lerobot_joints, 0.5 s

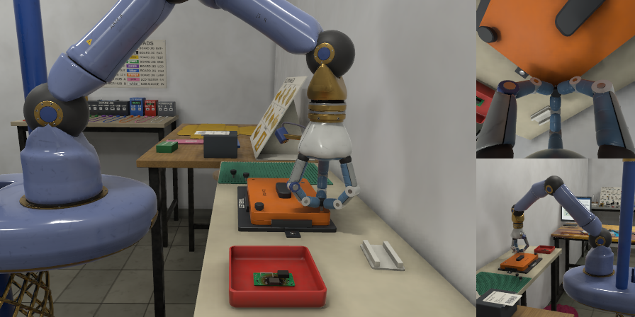R joints -10 37 -32 92 23 57 -44, 550 -108 838, 1 0 -100, 97 26 1, 9, tips 0 -12 131, 12 5 131, -11 6 131. Torso joints 425. Base. Camera 398 -673 1047, 1 98 -22, 100 -1 1
{"j1.pos": -10.0, "j2.pos": 36.9, "j3.pos": -32.0, "j4.pos": 92.3, "j5.pos": 22.7, "j6.pos": 56.6, "j7.pos": -44.2, "grip.pos": 7, "thumb_x.pos": 0.0, "thumb_y.pos": -12.4, "thumb_z.pos": 131.1, "index_x.pos": 11.7, "index_y.pos": 5.1, "index_z.pos": 130.9, "middle_x.pos": -11.2, "middle_y.pos": 6.0, "middle_z.pos": 131.1, "t1.pos": 425.1, "forward.pos": 0.0, "left.pos": 0.0, "turn_left.pos": 0.0}

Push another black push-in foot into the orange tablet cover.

{"j1.pos": -9.6, "j2.pos": 38.0, "j3.pos": -31.3, "j4.pos": 92.7, "j5.pos": 23.3, "j6.pos": 55.2, "j7.pos": -44.6, "grip.pos": 0, "thumb_x.pos": 0.0, "thumb_y.pos": -3.3, "thumb_z.pos": 125.0, "index_x.pos": -0.5, "index_y.pos": -1.9, "index_z.pos": 122.1, "middle_x.pos": 1.8, "middle_y.pos": -1.7, "middle_z.pos": 121.3, "t1.pos": 424.9, "forward.pos": 0.0, "left.pos": 0.0, "turn_left.pos": 0.0}
